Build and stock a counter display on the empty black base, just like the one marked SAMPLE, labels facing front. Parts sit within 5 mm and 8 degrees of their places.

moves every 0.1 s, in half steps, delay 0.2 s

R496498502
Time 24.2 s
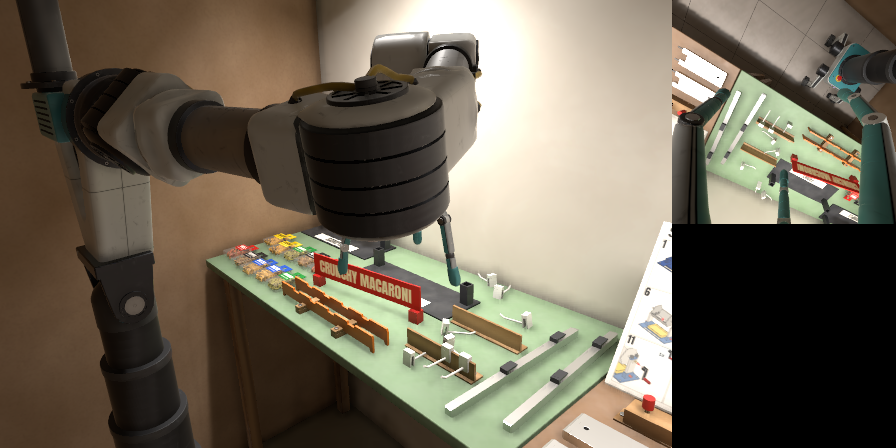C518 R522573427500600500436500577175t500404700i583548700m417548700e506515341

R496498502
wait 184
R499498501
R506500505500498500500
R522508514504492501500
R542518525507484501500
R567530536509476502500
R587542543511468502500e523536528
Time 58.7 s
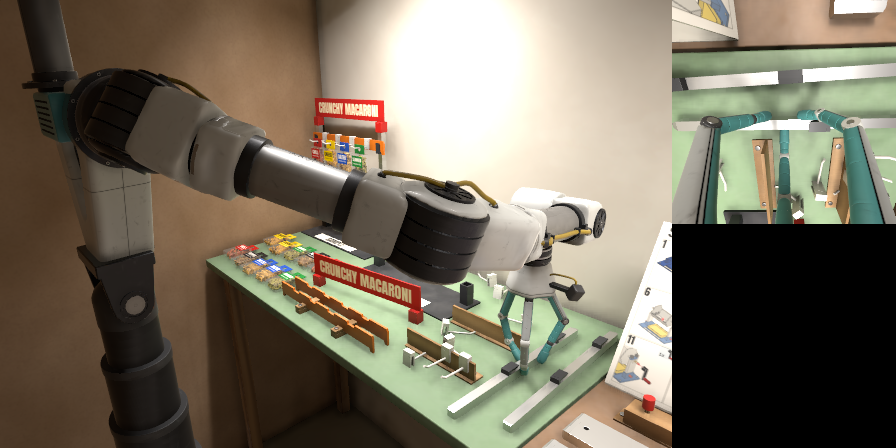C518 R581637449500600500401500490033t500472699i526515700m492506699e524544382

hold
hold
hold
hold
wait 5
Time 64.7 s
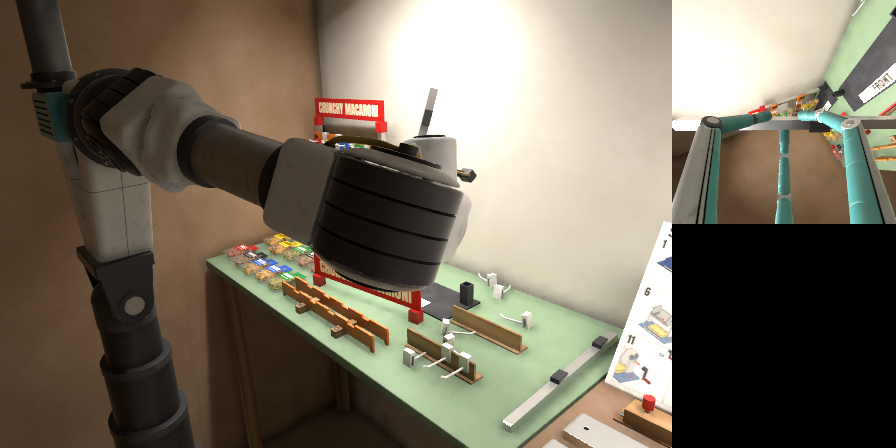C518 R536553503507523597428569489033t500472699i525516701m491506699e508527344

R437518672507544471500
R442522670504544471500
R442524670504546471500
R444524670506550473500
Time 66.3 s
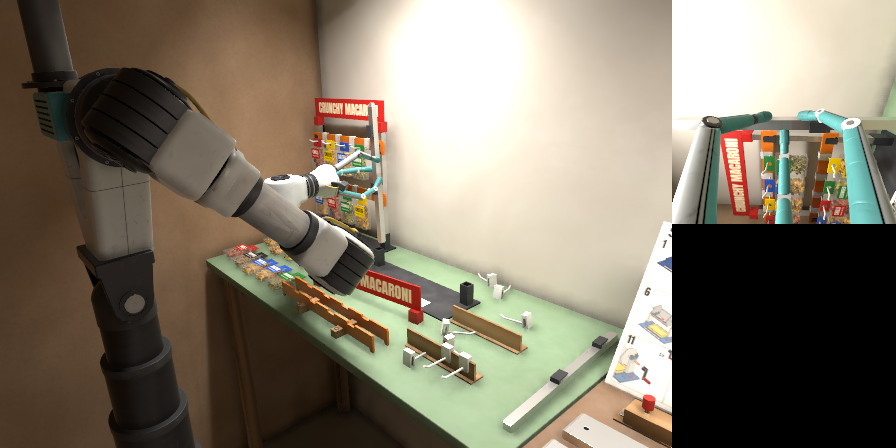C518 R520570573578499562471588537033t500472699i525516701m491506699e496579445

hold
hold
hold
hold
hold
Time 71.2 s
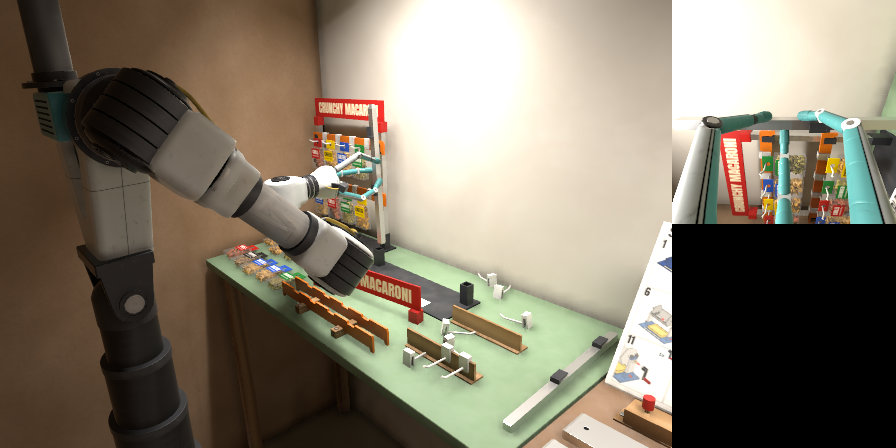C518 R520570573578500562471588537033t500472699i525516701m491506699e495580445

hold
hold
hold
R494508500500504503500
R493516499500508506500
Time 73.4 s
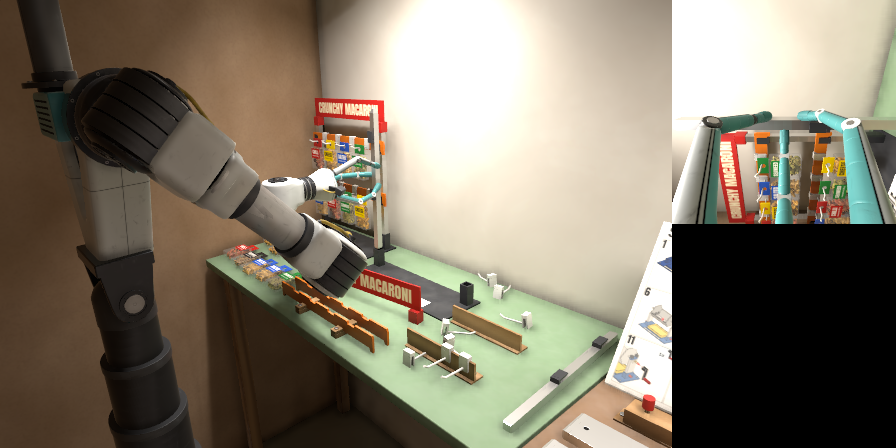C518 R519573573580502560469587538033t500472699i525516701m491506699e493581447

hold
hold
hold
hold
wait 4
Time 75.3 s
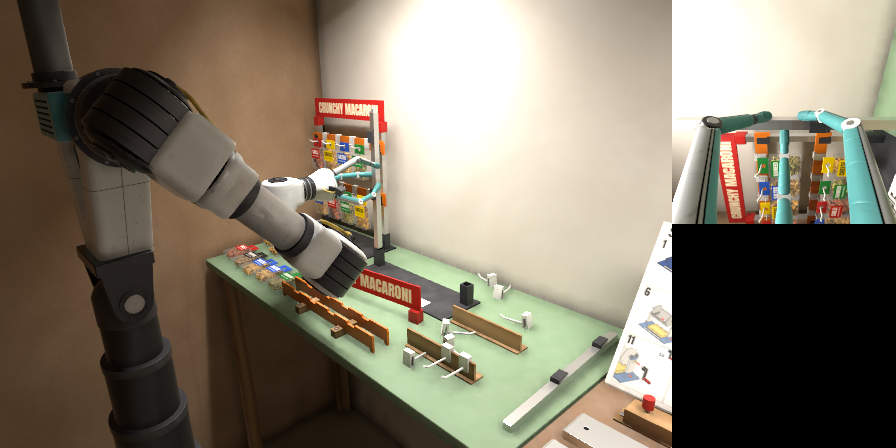C518 R519573573580502560469587538033t500472699i525516701m491506699e493581447

R497528500
R497538500
R497546500
R497552500
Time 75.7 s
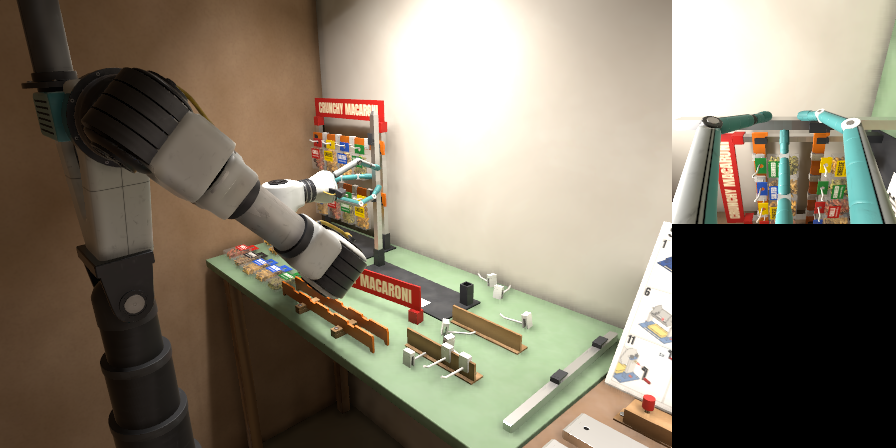C518 R519575573580502560469587538033t500472699i525516701m491506699e492582446

R497550500e496506496
R497544500
R497528500
hold
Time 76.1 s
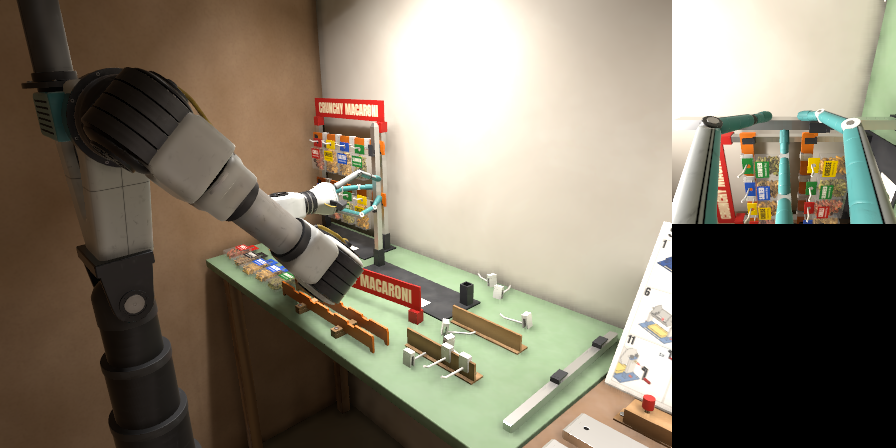C518 R519583573580502560469587538033t500472699i525516701m491506699e491583445

hold
hold
hold
hold
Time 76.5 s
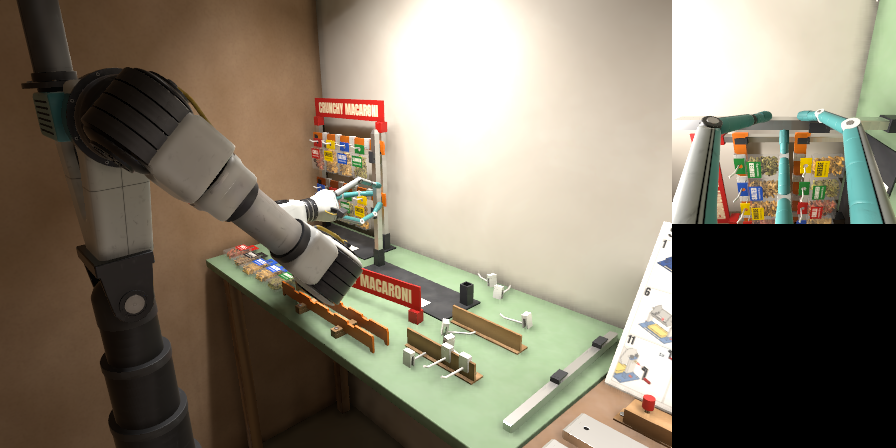C518 R519587573580502560469587538033t500472699i525516700m491506699e490584445

hold
hold
hold
hold
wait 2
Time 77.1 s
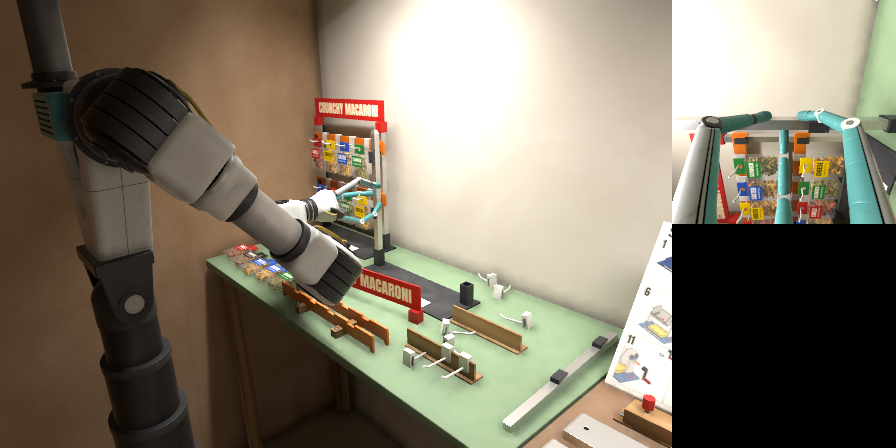C518 R519587573580502560469587538032t500472699i524516700m491505699e490584445

hold
hold
Rt500493500i503502500m491505500
Rt500489500i505503500m493504498
Rt500487500i506504500m493504498
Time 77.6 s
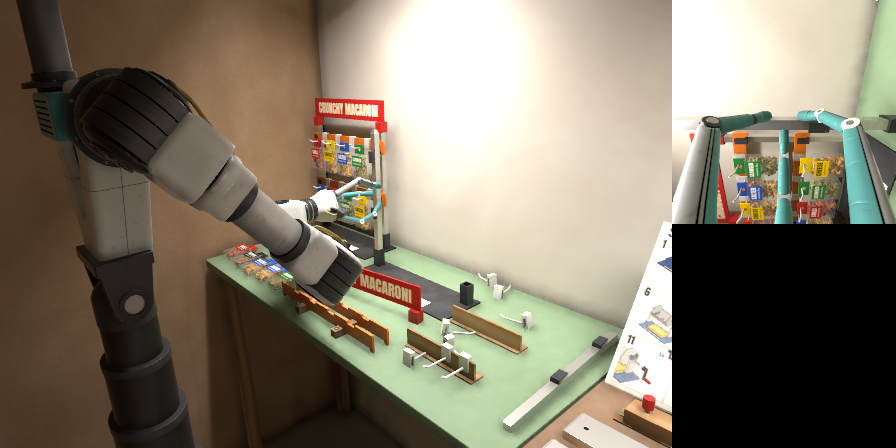C518 R519587573580502560469587538033t500472699i524516700m490505699e490584445

Rt500498500i503501500m490506500
Rt500505500i500499499m488507501
Ri499498499m492505502
hold
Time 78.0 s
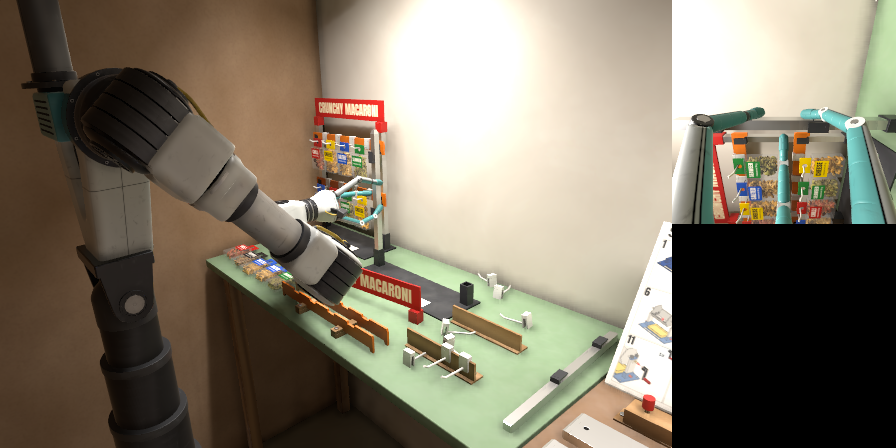C518 R519587573580502560469587538053t500461699i530519700m479512698e490584445

Rt500501500
hold
hold
hold
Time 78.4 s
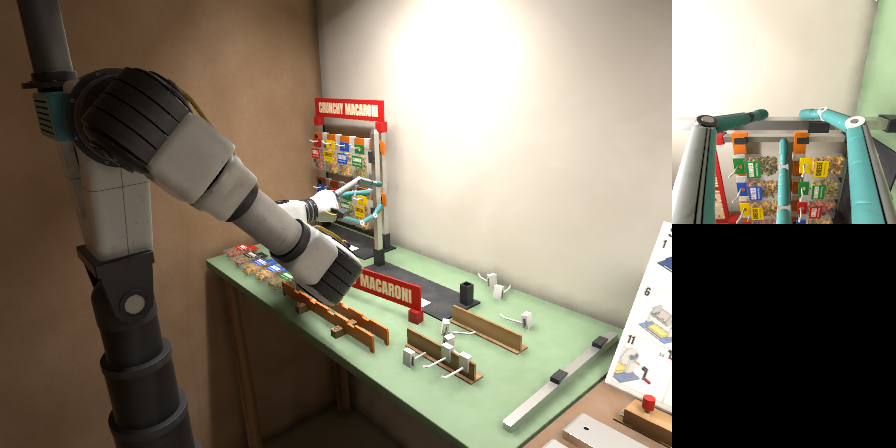C518 R519587573580502560469587538053t500466699i529517699m473515699e490584445

hold
hold
hold
hold
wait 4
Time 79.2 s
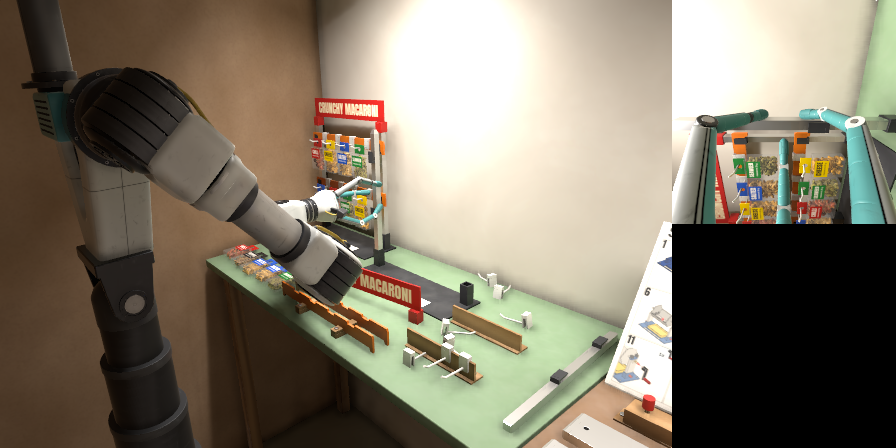C518 R519587573580502560469587538053t500466699i529517699m473515699e490584445

hold
hold
hold
hold
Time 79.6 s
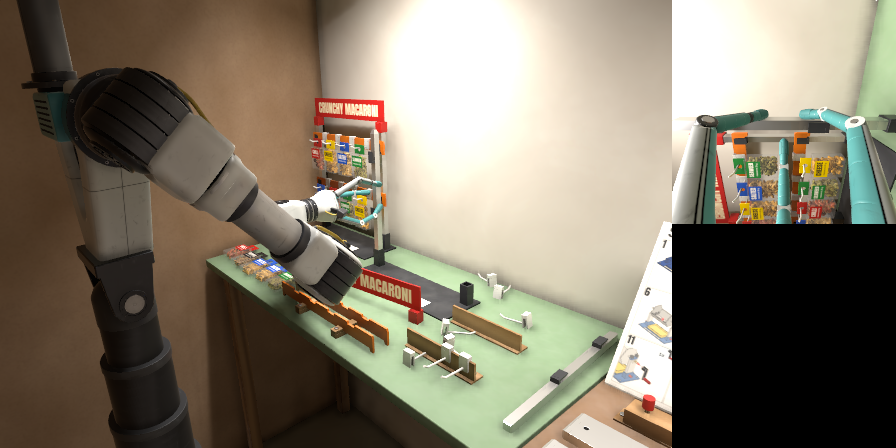C518 R519587573580502560469587538053t500466699i529517699m473515699e490584445

hold
hold
hold
hold
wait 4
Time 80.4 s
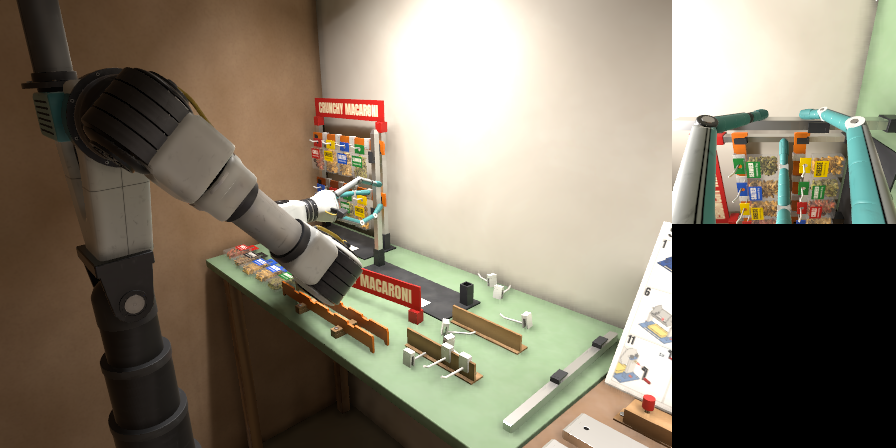C518 R519587573580502560469587538053t500466699i529517699m473515699e490584445

hold
hold
hold
hold
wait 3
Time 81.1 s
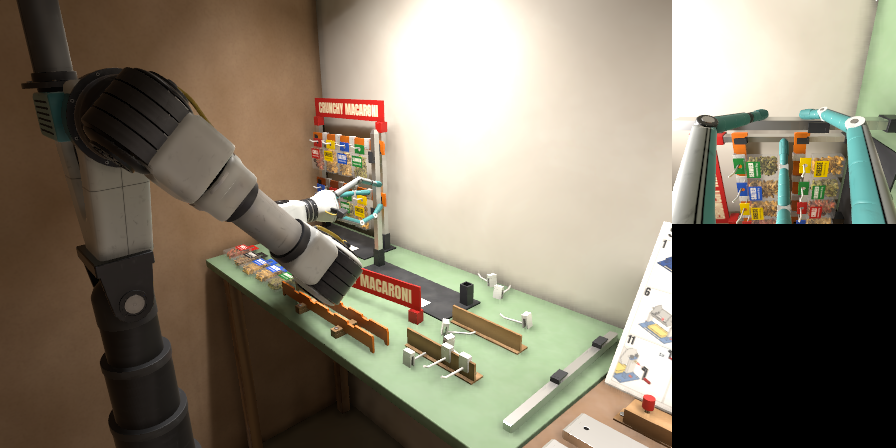C518 R519587573580502560469587538053t500466699i529517699m473515699e490584445

hold
hold
hold
hold
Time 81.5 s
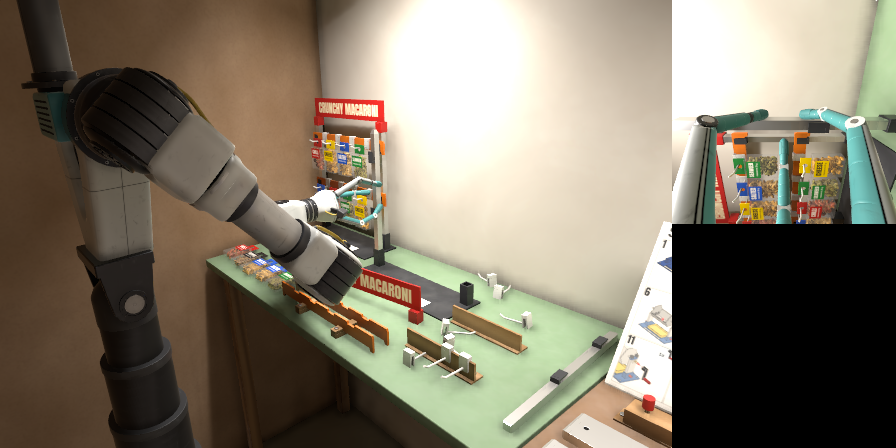C518 R519587573580502560469587538053t500466699i529517699m473515699e490584445

hold
hold
hold
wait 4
R482498487
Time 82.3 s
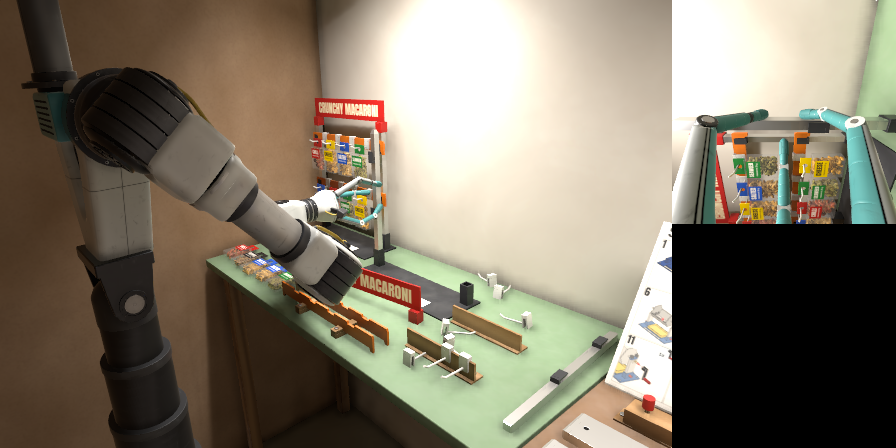C518 R519587573580502560469587538053t500466699i529517699m473515699e490584445

R465496474
R458498460499500501500
R463498451496500504500
R483498444493500507500
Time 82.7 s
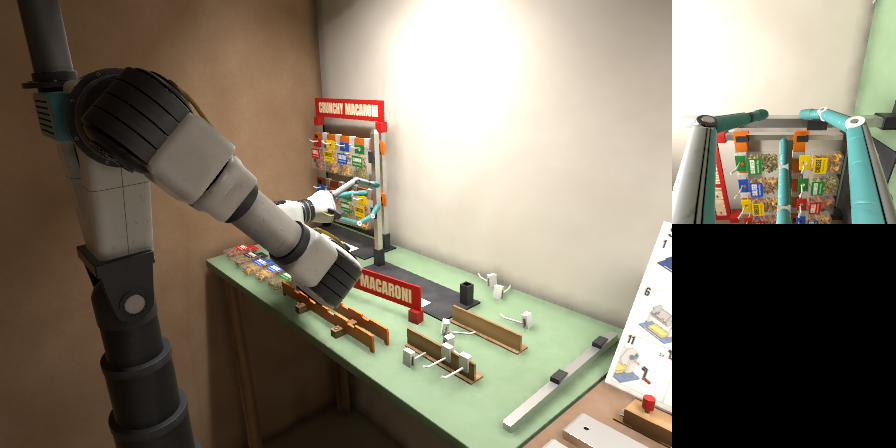C518 R517587571580502560469587538053t500466699i529517699m473515699e490584444

R502498435491500513500
R525500415484500521500
R539500396479500527500e544496408
R555502375474500533500e553486392
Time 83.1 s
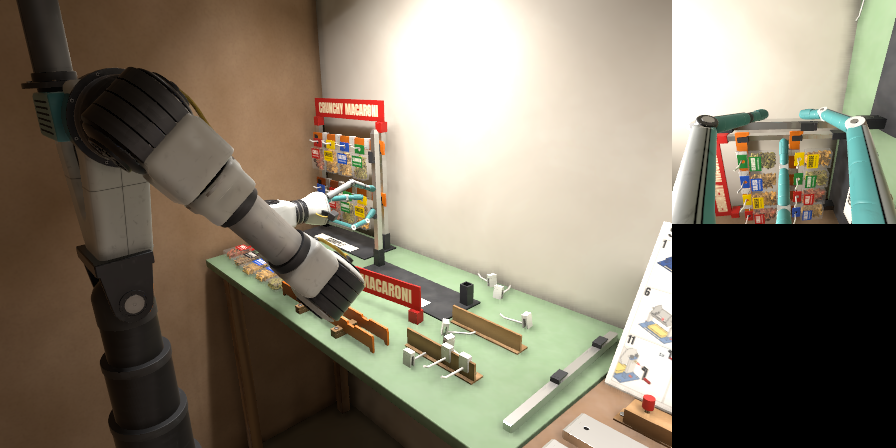C518 R514587562580509560464587535053t500466699i529517699m473515699e491587438

R565504365471500536500e558476381
R573506358470500537500e558466375
R577508357470500537500
R580512360470500537500
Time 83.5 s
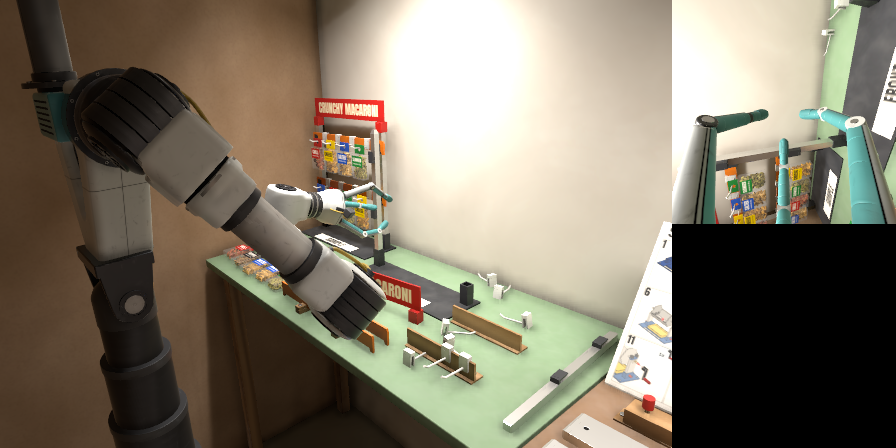C518 R524590542576531557449583523053t500466699i529517699m473515699e498586421

R584516361470500537500
R587520366471500536500
R592522367472500534500
R593524369474500533500
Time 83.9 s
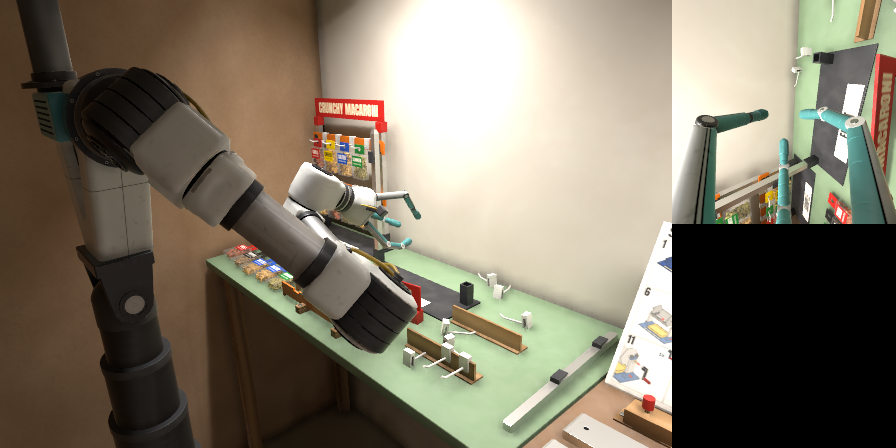C518 R537594520567554550433574510053t500466699i529517699m473515699e507578401

R593524369475500534500
R595524370475500534500
R596524371475500534500
R600526373475500534500
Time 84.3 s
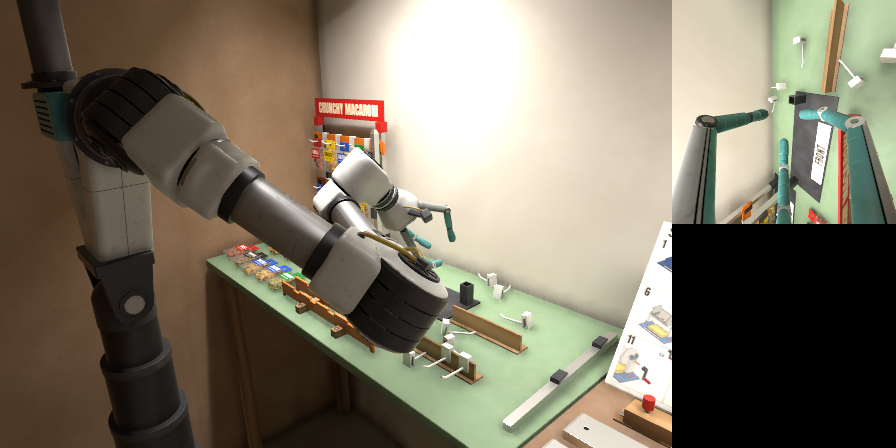C518 R551600498555572541421561500053t500466699i529517699m473515699e513565381

R602528374474500535500
R605530377472500537500
R607534381472500537500
R611538385471500538500
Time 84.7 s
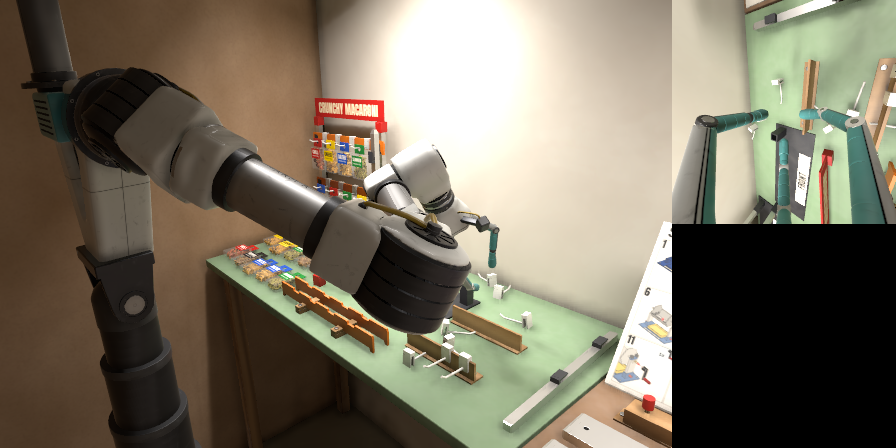C518 R567606477541586530411545492053t500466699i529517699m473515699e516551368

R613540389471498538500
R610542397471498538500
R602540406474498535500
R586536421478498531500
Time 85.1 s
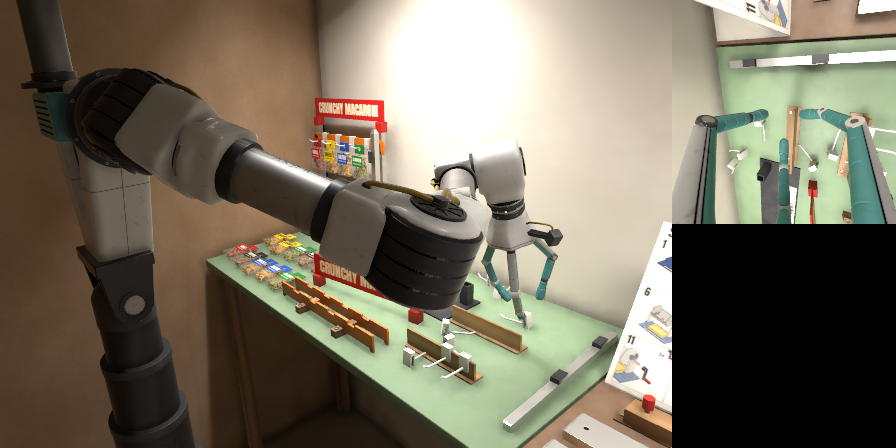C518 R584613458522596516404524486053t500466699i529517699m473515699e519544368

R569532435482500524500
R548536452485500516500
R533542466488500511500
R519544479492500506500
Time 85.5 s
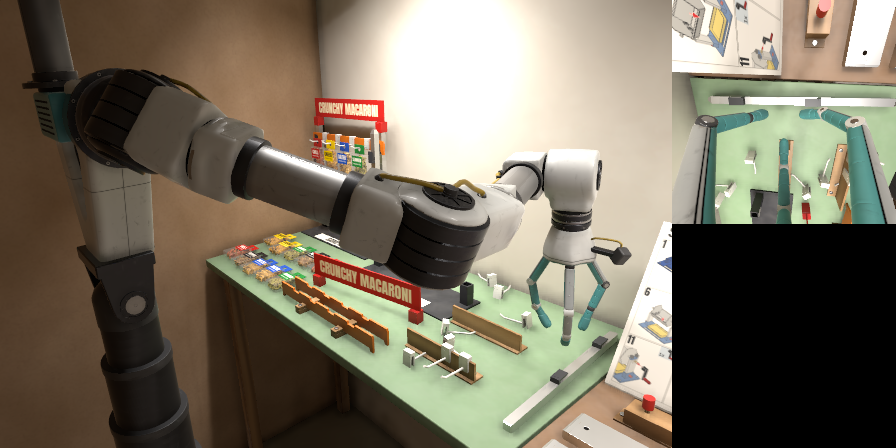C518 R597620445504600505401505484053t500466699i529517699m473515699e523544379

R511542488
R503528494
hold
R497504500
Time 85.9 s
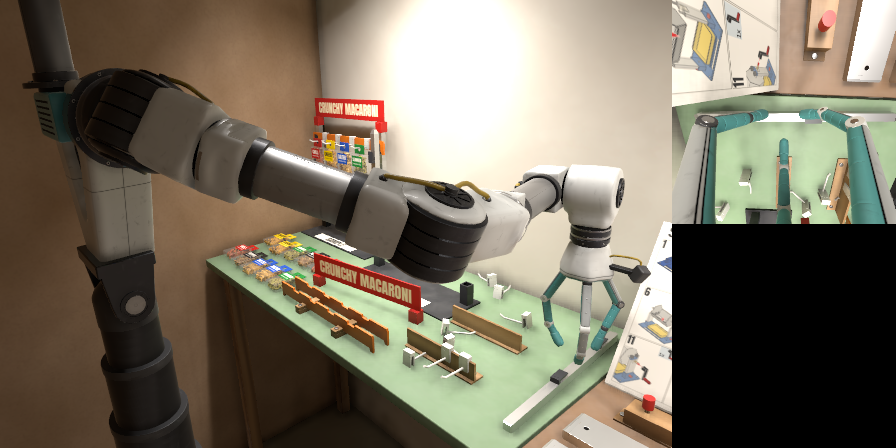C518 R600627441500600500401500484053t500466699i529517699m473515699e525546387

hold
R496498502
hold
hold
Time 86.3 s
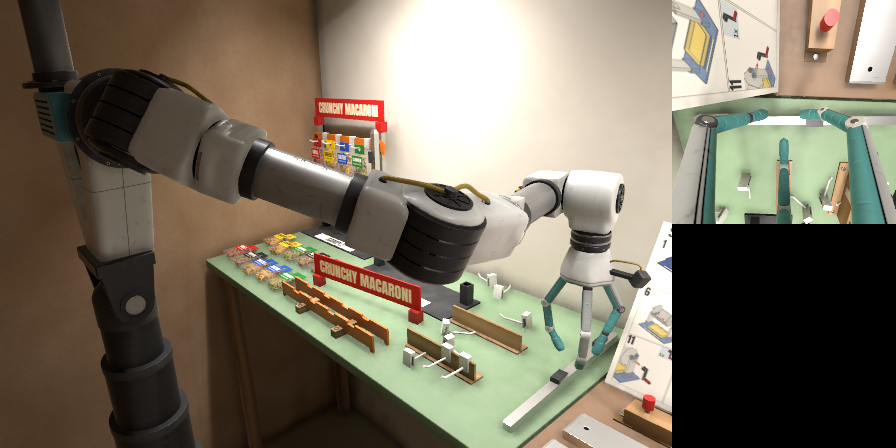C518 R601629441500600500401500484053t500466699i529517699m473515699e525547387

hold
hold
hold
hold
hold
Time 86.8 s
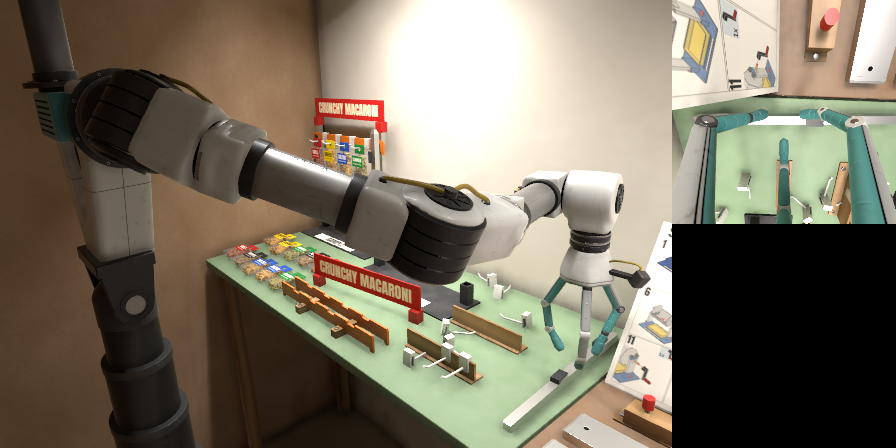C518 R600629441500600500401500484053t500466699i529517699m473515699e525547387

hold
hold
hold
hold
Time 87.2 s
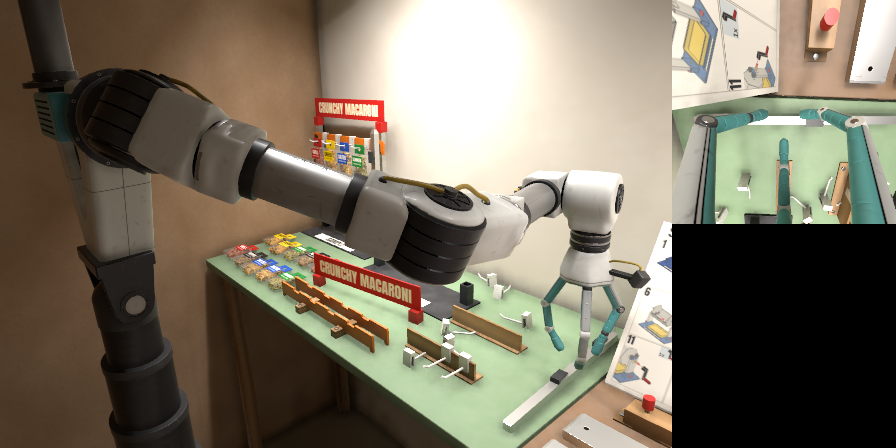C518 R600629441500600500401500484053t500466699i529517699m473515699e525547387

hold
hold
hold
hold
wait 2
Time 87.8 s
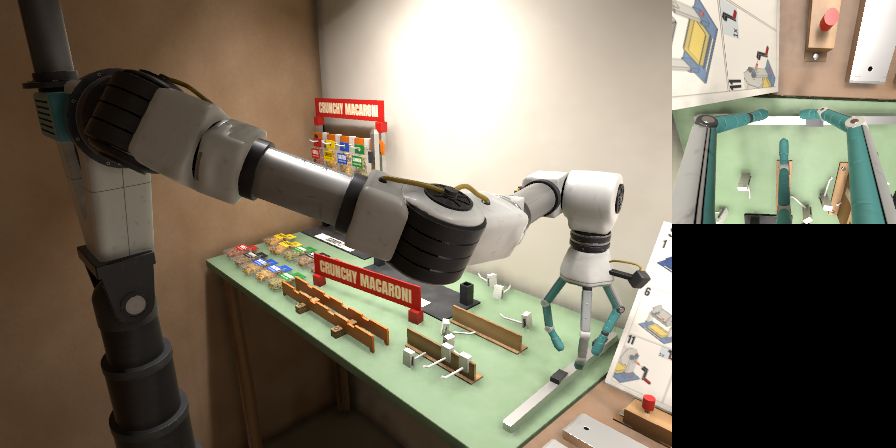C518 R600629441500600500401500484053t500466699i529517699m473515699e525547387

hold
hold
hold
hold
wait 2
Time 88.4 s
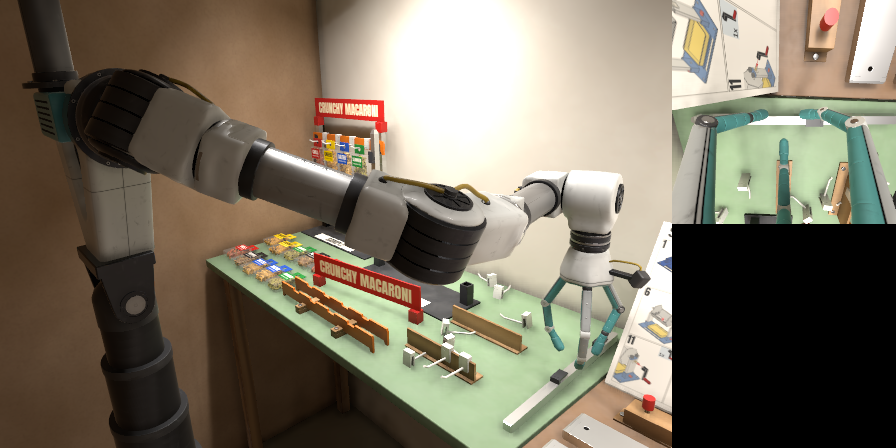C518 R600629441500600500401500484053t500466699i529517699m473515699e525547387

hold
hold
hold
hold
hold
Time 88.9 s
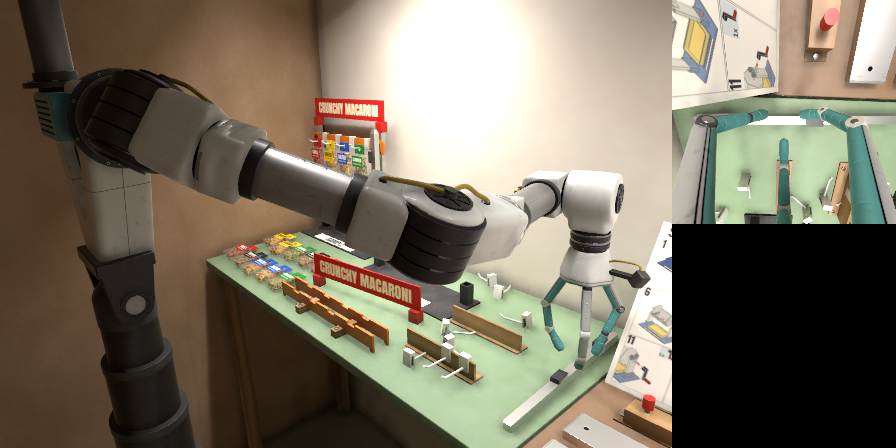C518 R600629441500600500401500484053t500466699i529517699m473515699e525547387

hold
hold
hold
hold
hold
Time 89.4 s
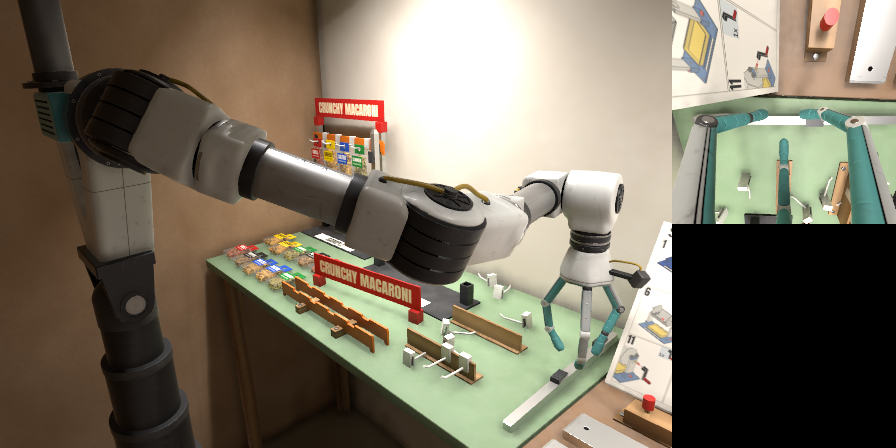C518 R600629441500600500401500484053t500466699i529517699m473515699e525547387

hold
hold
hold
hold
hold
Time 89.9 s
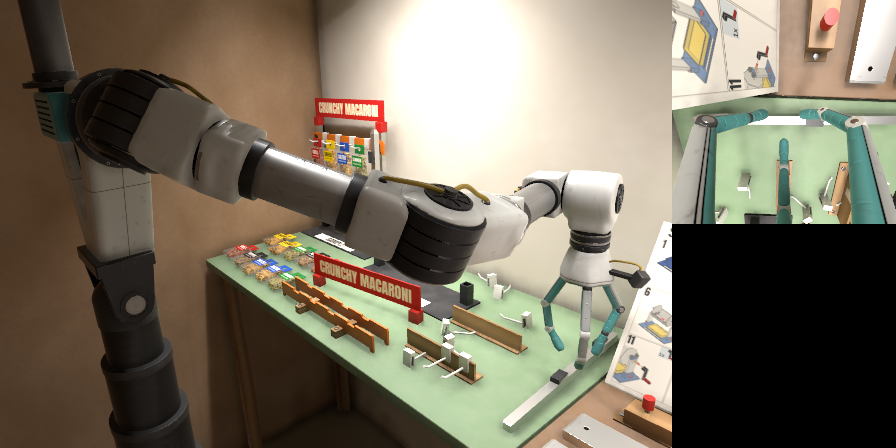C518 R600629441500600500401500484053t500466699i529517699m473515699e525547387

hold
hold
hold
hold
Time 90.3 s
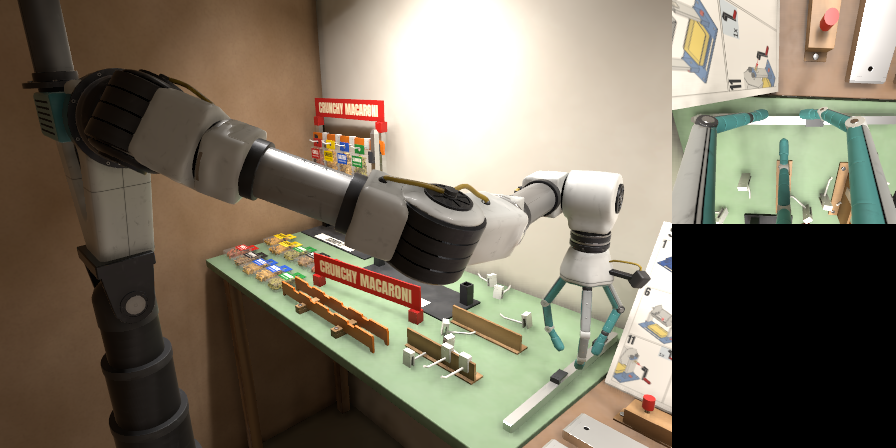C518 R600629441500600500401500484053t500466699i529517699m473515699e525547387

hold
hold
hold
hold
hold
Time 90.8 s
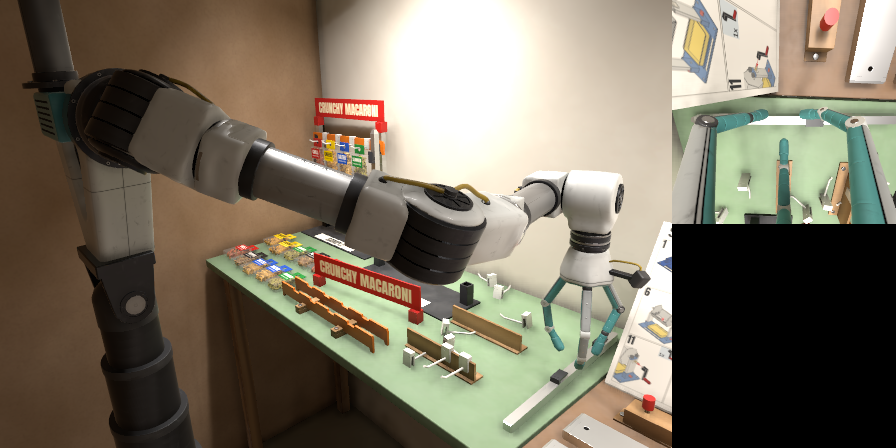C518 R600629441500600500401500484053t500466699i529517699m473515699e525547387

hold
hold
hold
hold
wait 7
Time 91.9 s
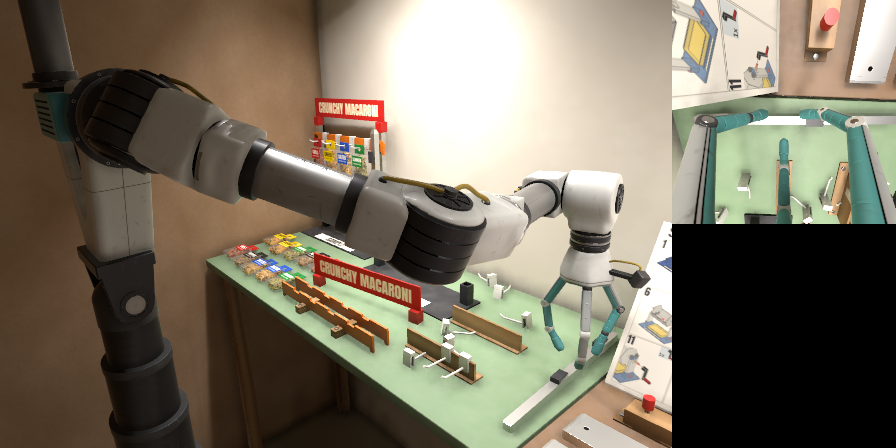C518 R600629441500600500401500484053t500466699i529517699m473515699e525547387

hold
hold
hold
hold
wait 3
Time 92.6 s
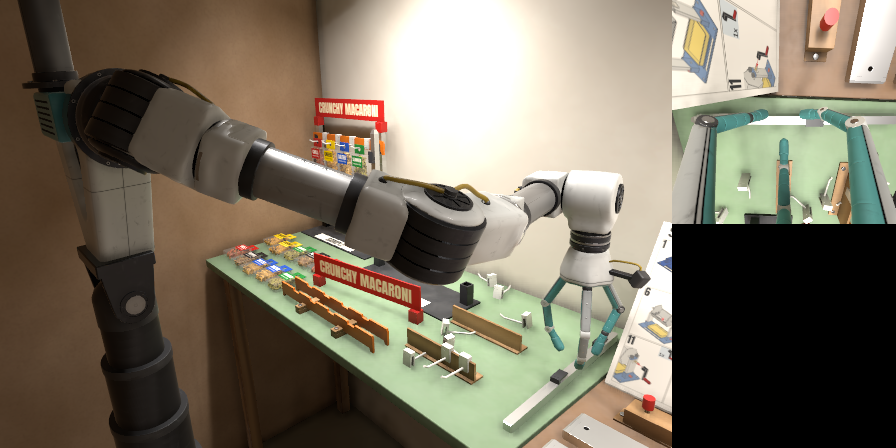C518 R600629441500600500401500484053t500466699i529517699m473515699e525547387

hold
hold
hold
hold
R494516500
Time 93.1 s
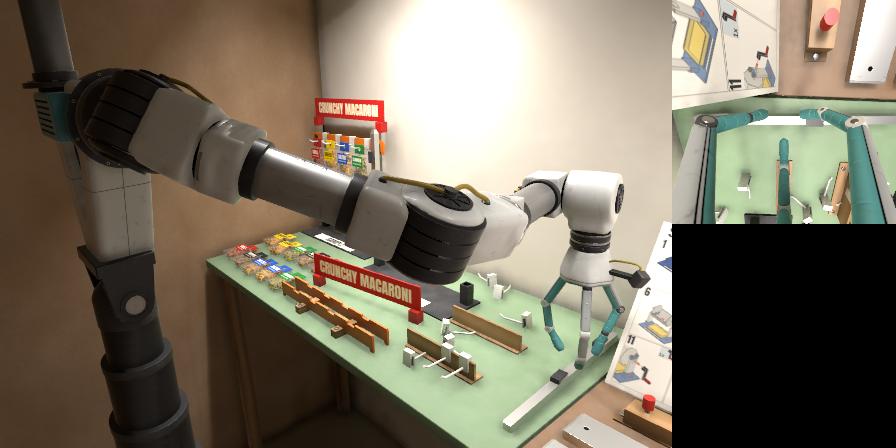C518 R600629441500600500401500484053t500466699i529517699m473515699e525547387

R492534500499498501500
R490546499
R492544500
R494528500
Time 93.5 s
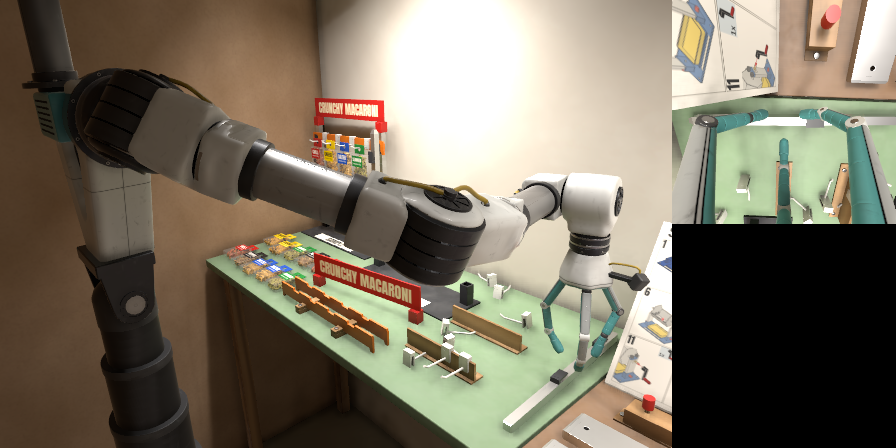C518 R600631441500600500401500483053t500466699i529517699m473515699e524548388

hold
R496502502
hold
hold
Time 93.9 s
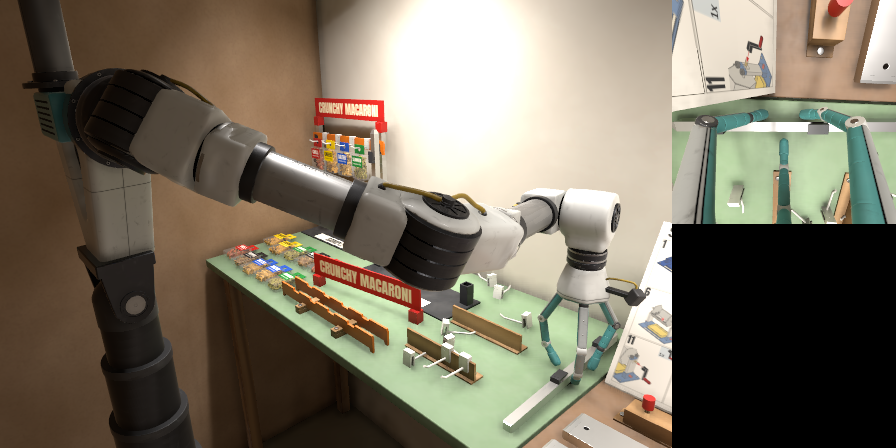C518 R599637441499600500401499483053t500466699i529517699m473515699e524550389

hold
hold
hold
hold
hold
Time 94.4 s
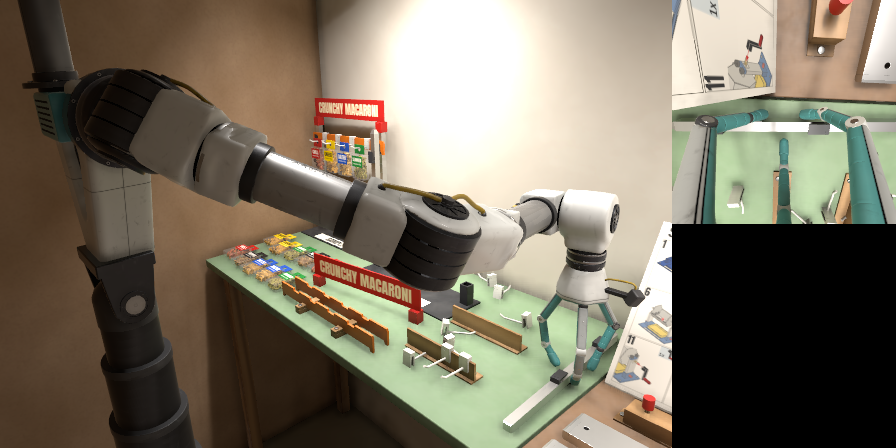C518 R599637441500600500401500483053t500466699i529517699m473515699e524550389

hold
hold
hold
hold
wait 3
